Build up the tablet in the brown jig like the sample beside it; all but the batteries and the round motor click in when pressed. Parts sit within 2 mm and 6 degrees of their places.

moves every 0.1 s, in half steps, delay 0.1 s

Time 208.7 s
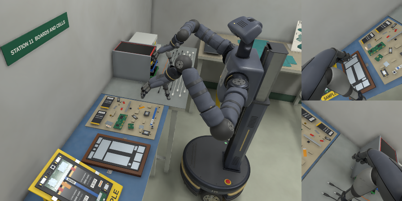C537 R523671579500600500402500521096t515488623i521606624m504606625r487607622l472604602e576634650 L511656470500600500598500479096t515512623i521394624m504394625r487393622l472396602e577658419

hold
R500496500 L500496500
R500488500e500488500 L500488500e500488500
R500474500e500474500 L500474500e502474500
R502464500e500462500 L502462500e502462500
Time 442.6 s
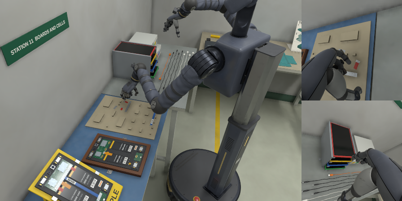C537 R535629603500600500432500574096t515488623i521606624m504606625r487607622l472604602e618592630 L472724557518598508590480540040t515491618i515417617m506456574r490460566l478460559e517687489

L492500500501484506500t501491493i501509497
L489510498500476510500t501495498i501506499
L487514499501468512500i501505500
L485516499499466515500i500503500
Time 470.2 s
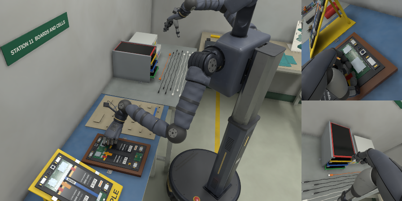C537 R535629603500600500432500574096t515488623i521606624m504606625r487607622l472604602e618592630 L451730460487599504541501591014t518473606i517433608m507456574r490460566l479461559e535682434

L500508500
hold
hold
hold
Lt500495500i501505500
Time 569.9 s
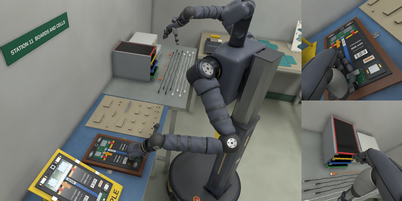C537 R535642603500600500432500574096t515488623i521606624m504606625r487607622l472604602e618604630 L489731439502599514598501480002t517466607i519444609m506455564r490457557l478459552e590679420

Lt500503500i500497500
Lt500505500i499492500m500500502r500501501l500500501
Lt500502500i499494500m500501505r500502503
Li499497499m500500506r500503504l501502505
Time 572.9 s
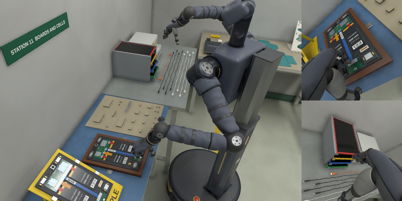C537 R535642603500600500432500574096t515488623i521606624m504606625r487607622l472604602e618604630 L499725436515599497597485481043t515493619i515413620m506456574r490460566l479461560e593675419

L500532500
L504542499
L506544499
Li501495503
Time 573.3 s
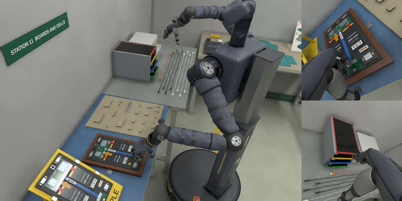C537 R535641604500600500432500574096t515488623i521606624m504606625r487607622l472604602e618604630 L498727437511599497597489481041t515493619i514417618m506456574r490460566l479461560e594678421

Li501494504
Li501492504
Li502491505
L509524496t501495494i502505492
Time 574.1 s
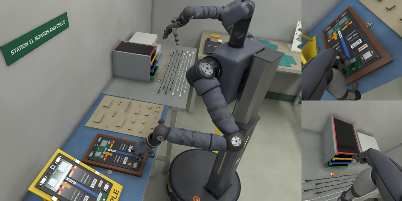C537 R534642603500600500432500574096t515488623i521606624m504606625r487607622l472604602e618604630 L498727436513599497597486481026t516482609i517426609m506456574r490460566l479461560e594677421

L493476534500500500500t501491499i501505500
L482486557502500502500t500495500i500501499
L475494580504500501500t499502500i500503499m500501499r500500499l500500499
L474498592505502503500t500502500i500503500m500501500r501500500l500500499
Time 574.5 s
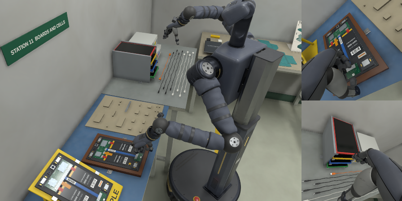C537 R535641603500600500432500574096t515488623i521606624m504606625r487607622l472604602e618604630 L497722443513599498597486481014t517473606i517432608m506456574r490460566l479461560e591678420

L475500596505502505500t500499500m500500501r501500500l500501500
L475500596505500505500t501496500r500500501l500500501
L473500596505500503500t500499500i500501500r499500500
L472500594505500503500t501498499i501504499m500500498r499500498l500499498
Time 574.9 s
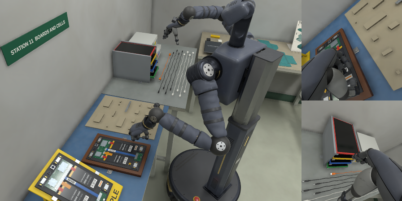C537 R535641603500600500432500574096t515488623i521606624m504606625r487607622l472604602e618604630 L491722464511599501597490480013t517473606i517435608m506456574r491460566l479461560e580688424

L472500594505500503500t500500499i500501500m499500500r500500499l500500499
L475500596505500503500t500497499i500502499m500500499r500500499l500500499
L475500596505500503500t500499501i499498501m500500501r500500501l500500501
L474500594505500505500
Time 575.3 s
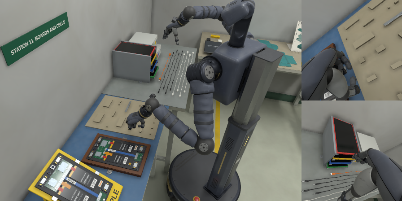C537 R534641603500600500432500574096t515488623i521606624m504606625r487607622l472604602e618604630 L485722485509600505598492479010t517472606i518437607m506456574r490460565l478461559e567698433

L474500594505502505500
L474500594505502503500
L474500594505500503500
L475500596505500503500
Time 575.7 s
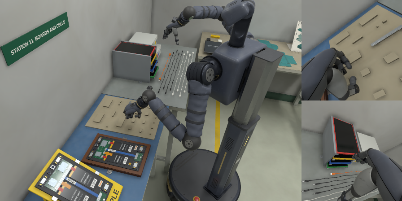C537 R535641603500600500432500574096t515488623i521606624m504606625r487607622l472604602e618604630 L480722505506600508598496478010t517471607i517435608m506456574r490460566l478461559e555705446

L475500596505500505500
L472506594505500505500
L474520594505500505500
L478532585505500503500e479504552
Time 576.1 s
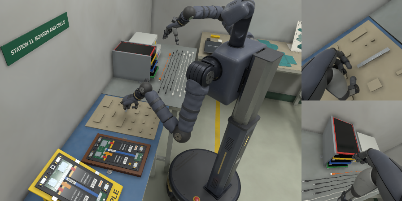C537 R535642603500600500432500574096t515488623i521606624m504606625r487607622l472604602e618604630 L474722526503599511598499479010t517471607i517435608m506456574r490460566l478461559e546709462

L482538566505500503500e480500527
L488530540e483496506
L495514515
hold
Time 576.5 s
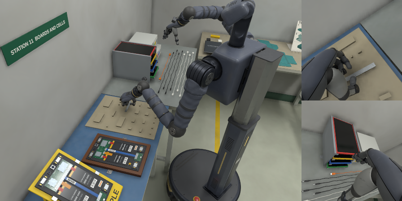C537 R535642603500600500432500574096t515488623i521606624m504606625r487607622l472604602e618604630 L470729540502599513598501478010t517471607i517435608m506456574r490460566l478461559e541709470

L502500498
hold
L500506498
L500514498
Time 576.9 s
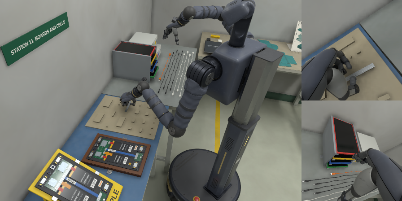C537 R535642603500600500432500573096t515488623i521606624m504606625r487607622l472604602e618604630 L470730541501599514598502479010t517471607i517435608m506456574r490460566l478461559e541709470

L500520498502502500500
L500520498
L500514498500500500500
L502506500
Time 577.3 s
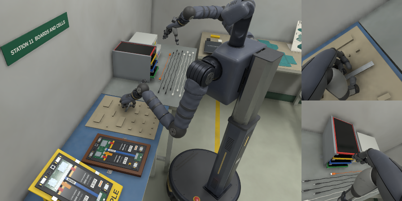C537 R535642603500600500432500574096t515488623i521606624m504606625r487607622l472604602e618604630 L470733541502599515597502478010t517471607i517435608m506456574r490460566l478461559e542709468

hold
L500500500
hold
Lt500495500i501506500
hold
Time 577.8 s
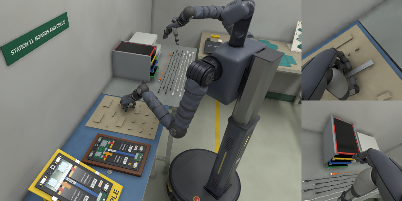C537 R535642603500600500432500574096t515488623i521606624m504606625r487607622l472604602e618604630 L470734541502599514598502478010t517471607i517435608m506456574r490460566l478461559e543709468

Li501506500
Li500506500
Lt500499500i500506500
Lt500498499i501506499
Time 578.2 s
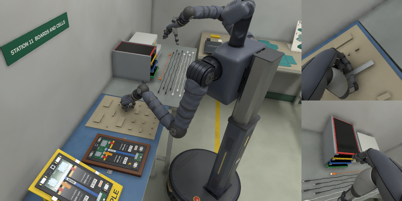C537 R535642603500600500432500574096t515488623i521606624m504606625r487607622l472604602e618604630 L470734541501599514598502478001t517466607i518443609m506456574r490460566l478461559e543709468

Lt500501499i500502498
Lt501498498i501504497m500500499r500500499l501500499
Lt501497497i501505496m500500497r500500497l501500497
Li501505497
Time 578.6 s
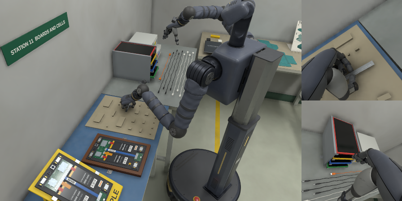C537 R534642603500600500432500574096t515488623i521606624m504606625r487607622l472604602e618604630 L470734541501599514598502478001t518466606i519444608m506456574r490460565l479461559e543709468

Lt500496498i501506497m500500497r500500497l501500497
Lt500497499m500500497r500500497l501499498
Lm500500497l501499498
Lm500500497r500500497l500500498
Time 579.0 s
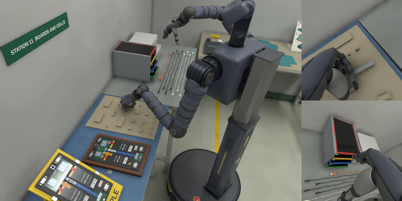C537 R534642603500600500432500574096t515488623i521606624m504606625r487607622l472604602e618604630 L470734541501599514598502478000t518465606i518444608m506456569r490460561l479460555e543709468

hold
L502496500m500500497r500499497l500500498
L502490500
L502482500m500500497r500499498l500499498
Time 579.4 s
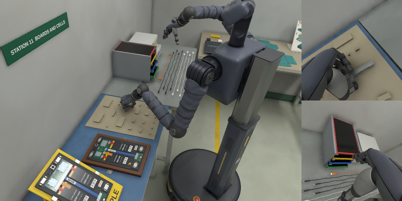C537 R534642603500600500432500574096t515488623i521606624m504606625r487607622l472604602e618604630 L470734541502599514598501478000t518465606i519444608m507456566r490459558l479460553e543709468

L500474500
L495468487
L490464463m500499499r499498499l500499500
L485472436
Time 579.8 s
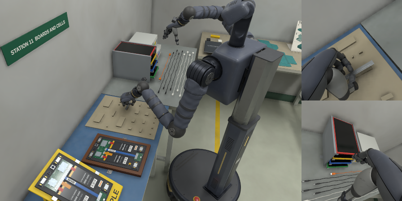C537 R535642603500600500432500574096t515488623i521606624m504606625r487607622l472604602e618604630 L469728539501599514598502478000t518466606i519445608m507456564r490459557l478459551e541709468

L480486410m500500501r500499501l500500501
L478496396
L476500393
L476500395
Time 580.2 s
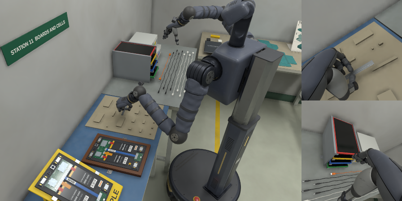C537 R535642603500600500432500573096t515488623i521606624m504606625r487607622l472604602e618604630 L465725519501599515598502478000t518466606i519445608m507456564r490458558l478459552e542706456

L476500395
L476500395
L476500393
L476500393
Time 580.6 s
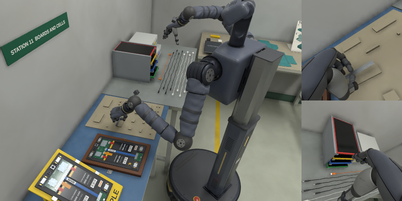C537 R535642603500600500432500574096t515488623i521606624m504606625r487607622l472604602e618604630 L459725496501599515597502478000t518466606i519445608m507456564r490457558l478459552e545701440

L476500393
L476500395
L476500395498502500500
L476500395
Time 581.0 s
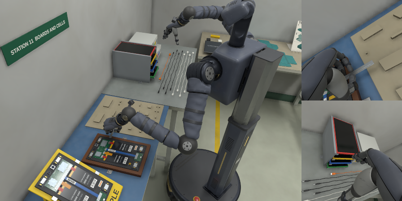C537 R535642603500600500432500574096t515488623i521606624m504606625r487607622l472604602e618604630 L454725473502599515597502478000t518466606i519445608m507456564r490457558l478459552e548694429

L476500393
L478508404
L484520428
L490522455
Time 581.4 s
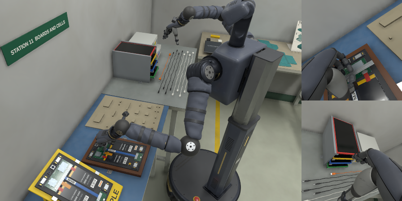C537 R535642603500600500432500573096t515488623i521606624m504606625r487607622l472604602e618604630 L449726452502599514597502477000t518466606i519445608m507456564r490457558l478459552e549688422

L496514482
L499504496
hold
hold
L502510502500502498500
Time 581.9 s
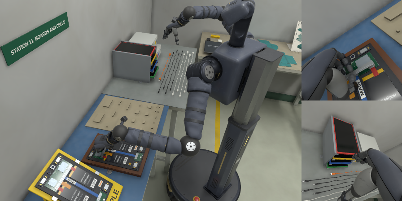C537 R535642603500600500432500574096t515488623i521606624m504606625r487607622l472604602e618604630 L448729448502599514597502477000t518466606i519445608m507456564r490457558l478459552e548687421

L502518502500506498500
L500514502
hold
hold
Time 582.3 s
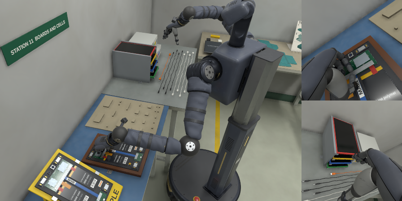C537 R534642603500600500432500574096t515488623i521606624m504606625r487607622l472604602e618604630 L448731448503599514597501474000t518466606i519445608m507456564r490457558l478459552e548687421

hold
Lt500498499i501503499
Lt500501500i500501500
Lt500502500i500498500
Lt500503500i499497500
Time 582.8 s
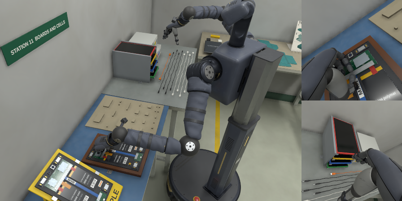C537 R534642603500600500432500574096t515488623i521606624m504606625r487607622l472604602e618604630 L448731448503599514597501474001t518466607i519445608m507456564r490457558l478459552e548687421

Lt500504500i499495500
Li499492500m500500502r500500502l500500502
Lt500501500i499492500m500501506l500500503
Lt500499500i500495500m500500506r500503504l500500503
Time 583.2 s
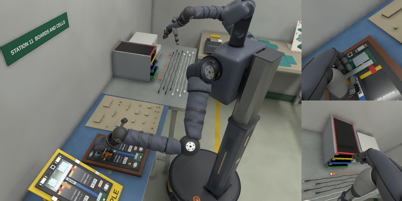C537 R535642603500600500432500573096t515488623i521606624m504606625r487607622l472604602e618604630 L448731448503599514597501474007t518470606i518440608m507456565r490458558l478459553e548687421

Li500499500m500500506r500502504l501502504
Li500501500m500500504r500500503
Lr500499503l501501503
Lm500500502r500500502
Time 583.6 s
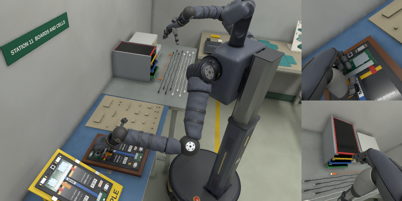C537 R535642603500600500432500574096t515488623i521606624m504606625r487607622l472604602e618604630 L448731448503599514597501474008t518470606i518435608m507457573r490460563l479461558e548687421

Lr500500502
L500494500500500498500t499509501i499492500r500501501l500500501
L502482500497500497500t498515502i498484502r500501501
L504480499495502497500t496519510i497479512
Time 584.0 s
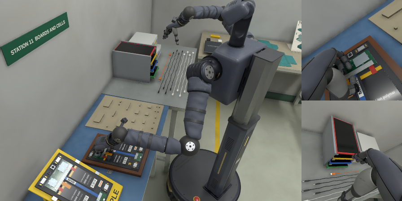C537 R535642603500600500432500574096t515488623i521606624m504606625r487607622l472604602e618604630 L448731448503599513597500474011t518471607i517434608m507457574r490459565l479461559e548687421

L504490499493502497500t497516512
L506494499493500495500i500493507
L510490498495500495500t498504503
L512488497495500495500t499501501
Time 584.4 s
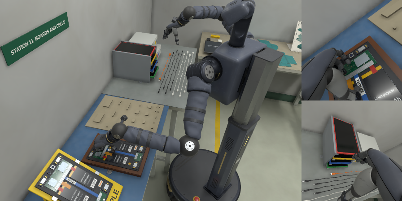C537 R535642603500600500432500574096t515488623i521606624m504606625r487607622l472604602e618604630 L449728448506599509596497474042t514492619i515413620m507457574r490460566l479461560e547685419

L512488497493500497500t501500500
L512486497493500497500
L514486497495500495500
L514488497495500495500
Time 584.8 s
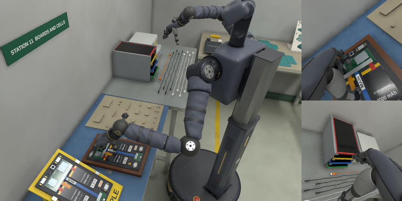C537 R535642603500600500432500574096t515488623i521606624m504606625r487607622l472604602e618604630 L452726447508600504596493474043t514493619i515413620m507457574r490460566l479461560e547683418

L514494497495500495500
L514498497495502495500
L514500497493502497500
L514500497493500497500
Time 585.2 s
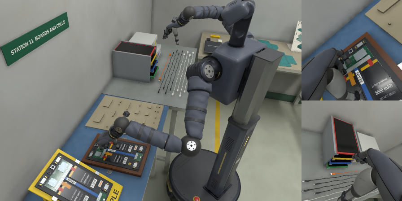C537 R535642603500600500432500574096t515488623i521606624m504606625r487607622l472604602e618604630 L455724446512599501596488474043t515493619i515413620m507457574r490460566l479461560e548682416

L514500497495500495500
L510502498
L504508499498500498500
L500518500
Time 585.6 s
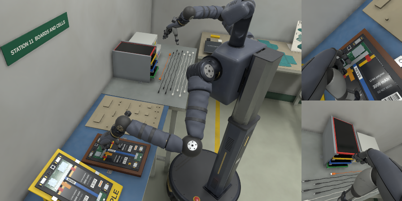C537 R535642603500600500432500574096t515488623i521606624m504606625r487607622l472604602e618604630 L458724445514599497595485474043t515493619i515413620m507457574r490460566l479461560e549681415

L500526500
L500532500
L504540499
L506542499i500497502
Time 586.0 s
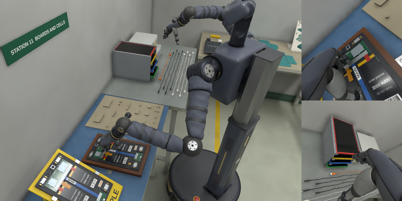C537 R535641603500600500432500574096t515488623i521606624m504606625r487607622l472604602e618604630 L457727446512599496596487474042t515493619i515416619m507457574r490460566l479461560e549682416

L507540496i500495503
Li501493504
Li501492504
Li501490504
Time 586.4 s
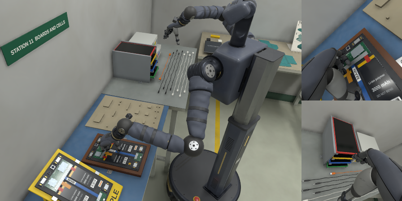C537 R536641603500600500432500573096t515488623i521606624m504606625r487607622l472604602e618604630 L456727446509600497596490474041t515493619i514418618m507457574r490460566l479461560e550683417

L509526496t501504504i502482507
L507506496t499514505i503478506
L505494497t500516503i504479503
L500492498t503512500i504478497
